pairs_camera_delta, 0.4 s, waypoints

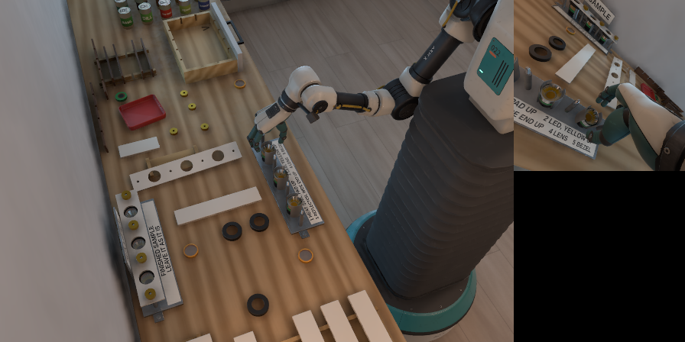R 36 -82 1412, -1 60 80, -94 27 -21, 59, tips 16 10 124, 24 84 125, 7 84 125, -10 41 64, -22 39 59. Base. Camera 1158, 0 -60 -80

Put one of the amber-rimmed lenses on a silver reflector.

position x=-22 y=-82 z=+13 grip=-1 thumb thumb_x=-1 thumb_y=+1 thumb_z=+0 index index_x=+0 index_y=+0 index_z=+0 middle middle_x=+0 middle_y=+0 middle_z=+0 ring ring_x=+0 ring_y=-1 ring_z=+2 little little_x=+1 little_y=+0 little_z=+1 | base forward=+0 left=+0 turn_left=+0.0
